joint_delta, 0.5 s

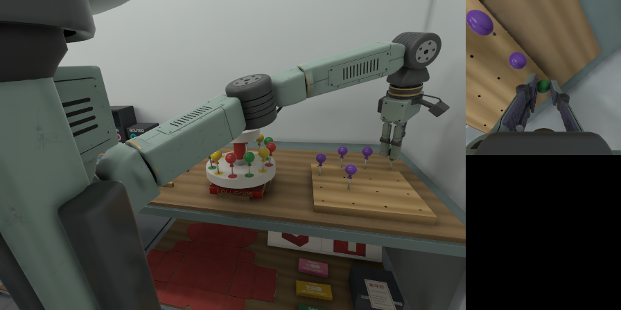R joints 35 104 88 44 90 94 60, 629 -594 95, 17 -10 -98, 65 -74 19, 24. Torso joints 608. Base. Camera 6 -255 335, 92 14 -38, 12 -99 -6

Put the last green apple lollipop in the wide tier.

R483539500536493548336497
